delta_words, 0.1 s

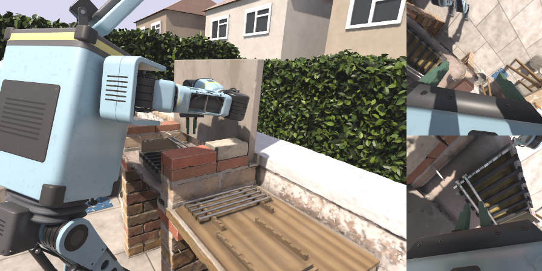R -45 291 1141, 0 100 1, -98 0 -20, 19. L -563 106 1220, 0 100 0, -91 0 41, 110. Base. Camera 506, 1 26 97, 100 -5 0

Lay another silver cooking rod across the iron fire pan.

R right 33 up 16 near 51 tipnear 1 cw 10 L right 0 tipaway 0
